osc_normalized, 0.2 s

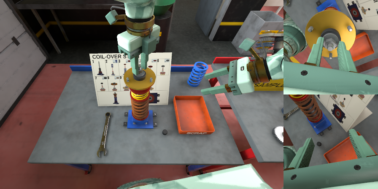R 398 -294 315, 41 57 -71, 82 -58 1, 70. L 454 -61 374, 0 1 -100, 58 -82 -1, 28. Base. Head -10 53. Camera 145 -13 645, 59 -11 -80, -17 -98 0

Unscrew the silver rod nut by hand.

[0.000, 0.000, 0.000, 0.000, 0.000, 0.000, -0.27, 0.000, 0.000, 0.000, 0.000, -0.006, -0.004, 0.47, 0.002, -0.001, 0.000, 0.000, 0.000]
